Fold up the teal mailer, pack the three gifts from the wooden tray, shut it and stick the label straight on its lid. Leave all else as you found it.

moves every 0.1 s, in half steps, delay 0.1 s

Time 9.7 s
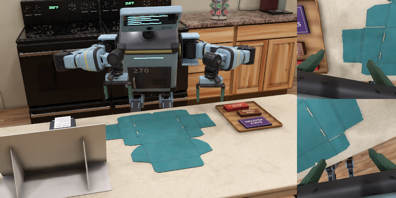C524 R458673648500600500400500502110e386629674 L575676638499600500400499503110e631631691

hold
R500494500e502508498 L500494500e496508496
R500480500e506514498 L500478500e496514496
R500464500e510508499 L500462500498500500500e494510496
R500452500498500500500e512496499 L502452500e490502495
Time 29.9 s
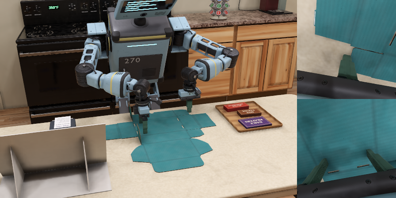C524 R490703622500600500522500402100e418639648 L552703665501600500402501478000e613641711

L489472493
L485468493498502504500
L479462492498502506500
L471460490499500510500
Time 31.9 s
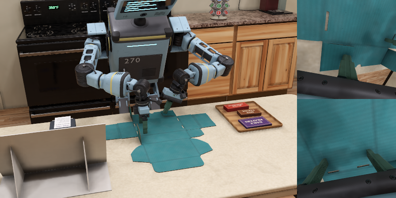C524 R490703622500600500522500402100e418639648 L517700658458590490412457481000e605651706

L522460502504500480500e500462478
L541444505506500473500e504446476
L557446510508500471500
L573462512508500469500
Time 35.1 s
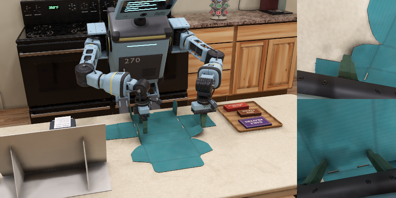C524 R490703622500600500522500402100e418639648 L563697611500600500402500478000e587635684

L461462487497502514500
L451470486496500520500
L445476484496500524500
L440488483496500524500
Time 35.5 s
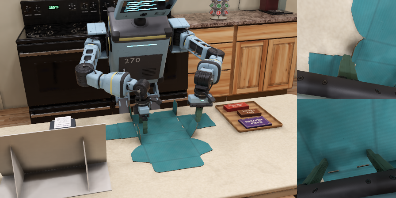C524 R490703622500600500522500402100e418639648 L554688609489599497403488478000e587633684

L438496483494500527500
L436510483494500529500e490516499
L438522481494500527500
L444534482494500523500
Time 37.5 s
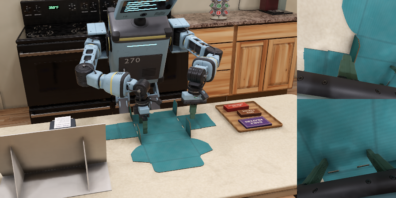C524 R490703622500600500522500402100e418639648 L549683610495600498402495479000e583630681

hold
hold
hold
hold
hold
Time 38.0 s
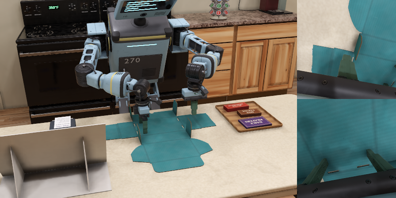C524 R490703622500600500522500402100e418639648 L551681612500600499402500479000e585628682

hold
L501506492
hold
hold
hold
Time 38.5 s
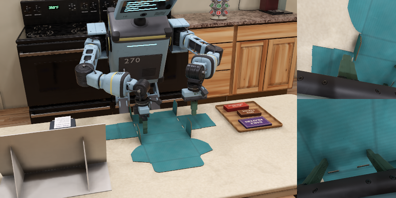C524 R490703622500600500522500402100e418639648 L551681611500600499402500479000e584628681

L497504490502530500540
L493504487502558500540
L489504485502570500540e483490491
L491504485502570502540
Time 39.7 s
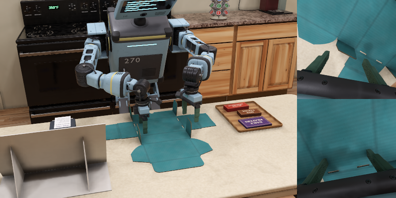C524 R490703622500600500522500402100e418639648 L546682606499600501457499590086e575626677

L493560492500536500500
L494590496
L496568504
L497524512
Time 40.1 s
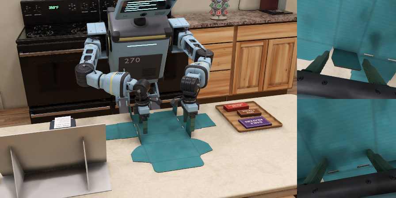C524 R490703622500600500522500402100e418639648 L544695605500600502478498598086e571631676

L499494514
L499480514
L496472520
L494470529e531482508
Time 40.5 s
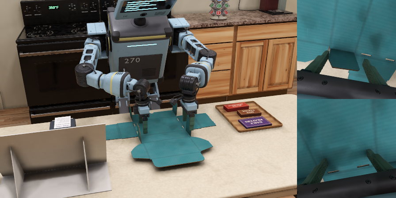C524 R490703622500600500522500402100e418639648 L544692608500600500478500598087e575632678

L493470537
L491474543
L490484547
L488492547
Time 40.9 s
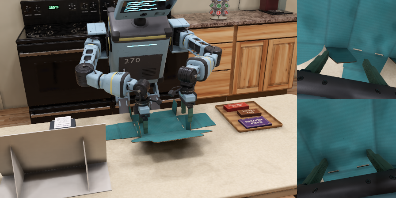C524 R490703622500600500523500403100e418639648 L542685615500600499478501598087e583629681

L488500549
L488506551
L490514551
L490518547e519502513
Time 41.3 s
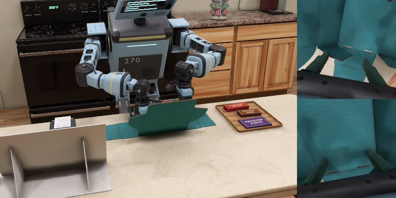C524 R490703622500600500523500403100e418639648 L540682625500600498478502598086e590629685

L495508533e513500509
L498496520e506496504
L496484526
L493482537
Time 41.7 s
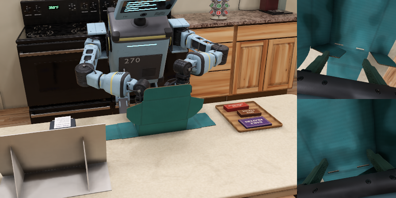C524 R490703622500600500523500403100e418639648 L539682632500600500478500598086e593628687

L494490525
hold
hold
hold
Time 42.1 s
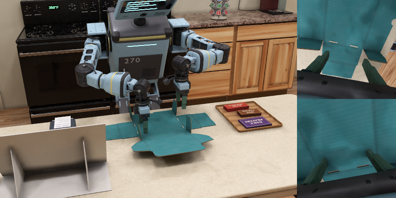C524 R490703622500600500523500403100e418639648 L538679637500600501478499598086e595627688

L489504541500500500460
L479506586500500500460
L476508602500500500468
L476508602500498500500e526506524
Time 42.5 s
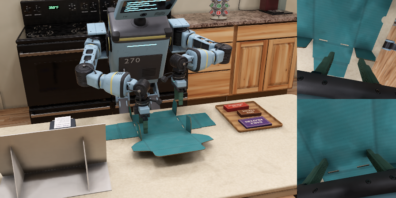C524 R490703622500600500523500403100e418639648 L534680649500600500478500598055e598628691

L476510602e518506519
L476510600e513508515
L476520598500500500500e505516510
L478538584500498500500e503526508
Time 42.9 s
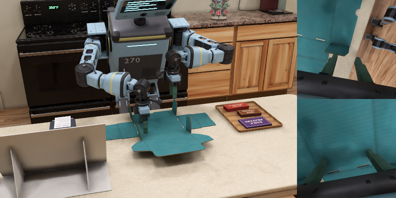C524 R490703622500600500523500403100e418639648 L529681672500600499477501597044e603630695

L488568547e501540510
L497588510
L505562488
L506522477
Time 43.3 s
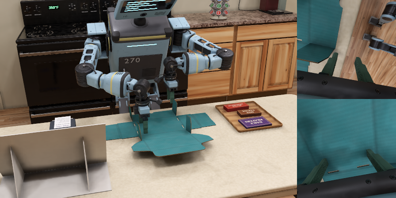C524 R490703622500600500523500403100e418639648 L527696681500600500476500597044e603638698

L506492475
L504478480
L506468473
L509466467
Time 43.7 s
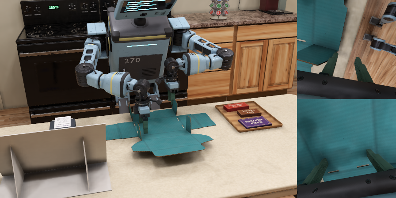C524 R490703622500600500523500403100e418639648 L528693677500600500476500597043e603638698

L511466459496500498500
L511470455494500498500
L512476449492500499500
L512484447490500499500
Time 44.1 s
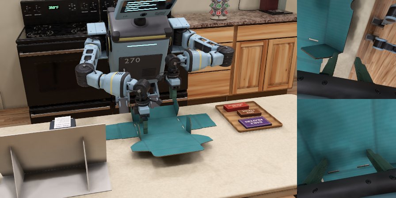C524 R490703622500600500521500402100e418639648 L530686670501600498477502597043e603634696

L514496447488500497500
L514504445484500495500
L514514445480500496500e500494498
L514520447480500496500
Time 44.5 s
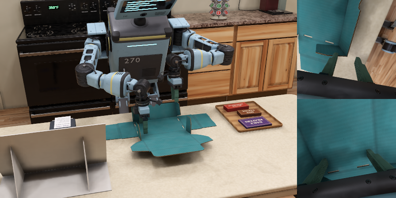C524 R490703622500600500521500402100e418639648 L532684661503599489477511597043e603632696

L513524455482500495500
L511524461481500493500
L508510469477500494500
L504496474473500494500
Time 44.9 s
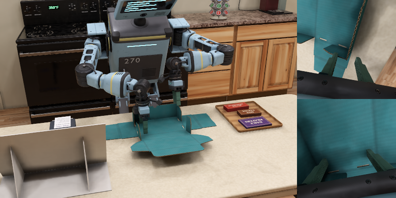C524 R490703622500600500521500402100e418639648 L534686651507595470478531593044e603631695

L499492482480500496500
L487496489
L463500483502498500500
L438508475512498503500
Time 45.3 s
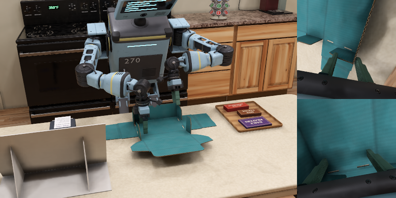C524 R490703622500600500521500402100e418639648 L532685649510591460479541589045e602632695

L428524474529500508500
L430540473541500511500
L442552478541500511500
L457560483537500511500e448526478
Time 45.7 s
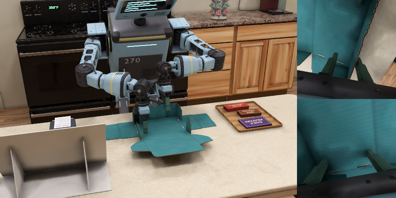C524 R490703622500600500521500402100e418639648 L518691645505598482477519596045e589635685

L475558486527500508500
L487550491516500505500
L496540494508500503500
L500532494
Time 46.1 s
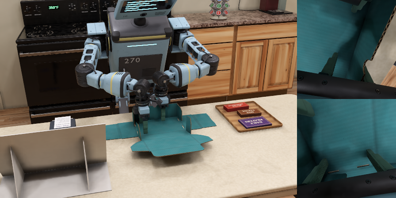C524 R490703622500600500521500402100e418639648 L513702643500600500477500597045e580641682

L502518496
L502518496
hold
hold
R498500494500500500486
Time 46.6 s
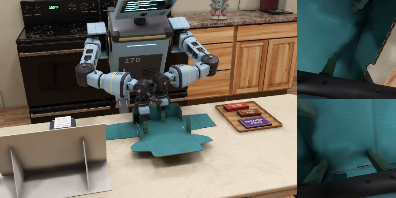C524 R490703622500600500521500402100e418639648 L513703643500600498477501597044e580642683

R501462486
R506426471
R507414461500500500500
R510430445
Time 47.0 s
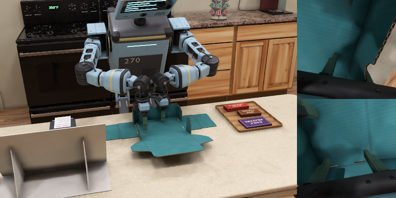C524 R491695619500600500521500402086e419635647 L513703643500600498477502597044e580642682

R511446429e540460495
R502456420e542462497
R488468423e540472497
R469502436e514492499
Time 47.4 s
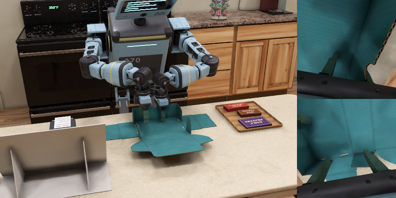C524 R492681605500600501521501402086e427627646 L513703643500600498477502597044e580642682

R458536455500500500500
R470552476
R491548493
R498532506
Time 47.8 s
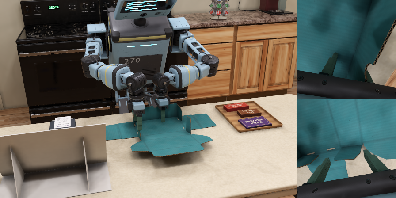C524 R485685595500600502521502402086e428628646 L513703643500600498477502597044e580642682

R497514514
R495500514
R495496518
R494488529504500502500
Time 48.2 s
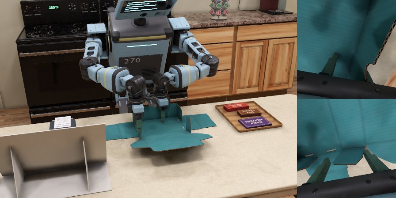C524 R485688597500600500521500402087e425630646 L513703643500600498477502597044e580642682

R493482537
R491482543
R489488545
R490496547
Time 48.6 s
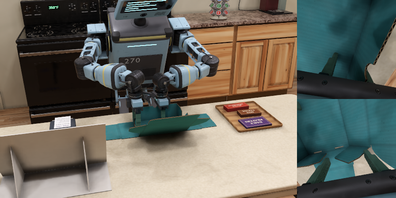C524 R483684604500600500521500402086e418629646 L513703643500600498477502597044e580642682

R490502547e468496502
R490508547e468500504
R489510545
R491514537
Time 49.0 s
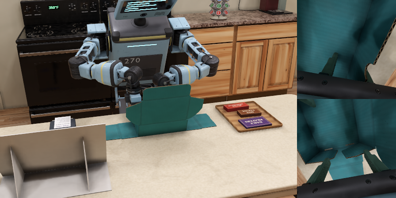C524 R481683614500600500521500402086e411629646 L513703643500600498477502597044e580642682

R494516527
R497512514
hold
hold
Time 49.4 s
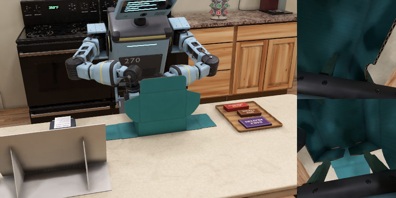C524 R480684620500600501521501402085e408630647 L513703643500600498477502597045e580642682

hold
R506518500500500500487
R512524499 L500508500
R512526499500500500500 L500466502
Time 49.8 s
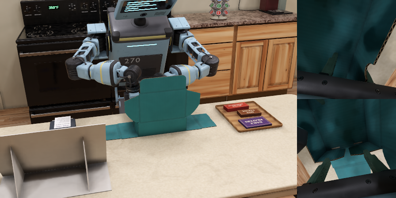C524 R480684620500600500521500402082e408630647 L513703643500600498477502597044e580642682

R508524497 L502416502
L508388501502498500500e513442491
L522396500502492500500e520442496
L548434498500472500500e537464513
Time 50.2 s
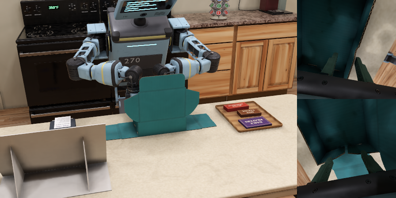C524 R481685620500600499521499402072e409630647 L513688643500600499476501597044e581635681

L574470496500454500500e552486528
L592492497502444500500e563496539
L598500496502442502500e562500543
L598502494500442500500e560500547
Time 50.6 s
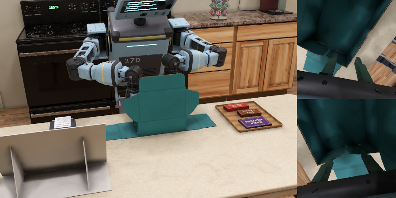C524 R481685620500600499521499402072e409630647 L528678643500600500448500586044e592630686

L598502494500442500500e556496548
L596502495500444500500
L600502494500444500500
L598504494500442500500
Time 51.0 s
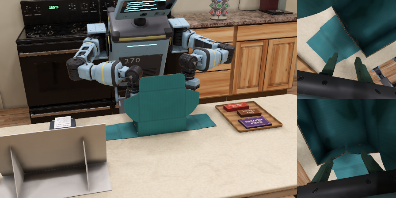C524 R482685620500600499521499402072e409630647 L546678642500600500420500560044e605629697

L594510495500442500500
L590524497500444500500
L582540498500444500500
L578556500502442500500
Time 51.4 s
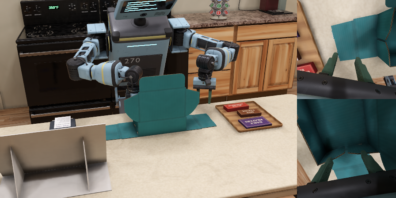C524 R482685620500600499521499402072e409630647 L570680642500600499401500515044e613630707

L568558501500448500500e516512529
L544540499500468500500
hold
L500502498
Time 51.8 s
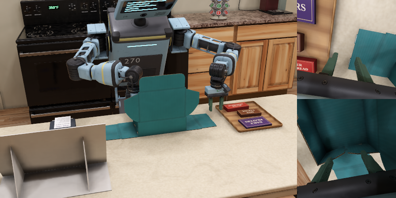C524 R482685620500600499521499402072e409631647 L584691642500600500402500479044e616633713

hold
L500508498500500498460
L493542492500500500460
L487572491500500500464
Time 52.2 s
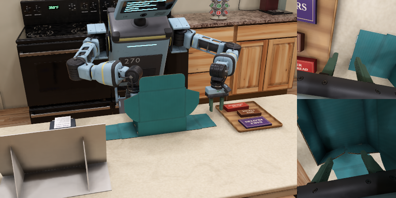C524 R482685620500600499521499402072e409631647 L584691642500600500402500478036e616633713

L491566493
L494540494
L494522496
L492512495
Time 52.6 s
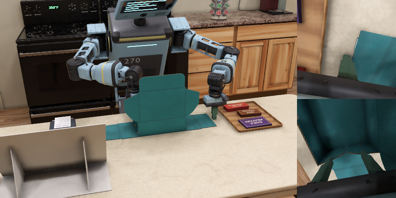C524 R482685620500600499521499402072e409631647 L582704641500600500402500478000e614639711

L487508493
L481508491
L483508493
hold
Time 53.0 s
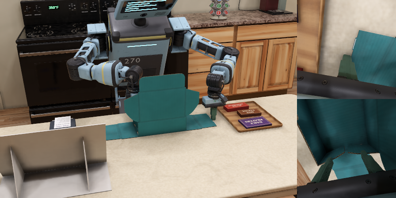C524 R482685620500600499521499402072e409631647 L581704641501600500402501478000e613639710

hold
hold
L490504497
L492498497
L492492497
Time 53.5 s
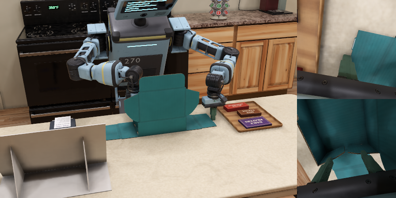C524 R482685620500600499521499402072e409631647 L581704641502600500402502478000e613639710

L492482495498500504500
L489472493495500510500
L487462491488502521500
L481454487476500532500e527486542
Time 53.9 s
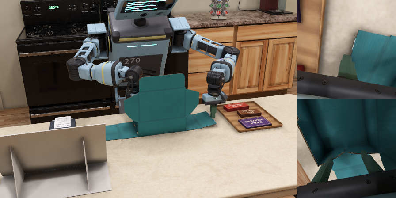C524 R482685620500600499521499402072e409631647 L580699641497600498403497478000e614638711

L475450486469498539500e533488558
L469446484461494543500e533494568
L461444483456490548500
L452444480455486546500
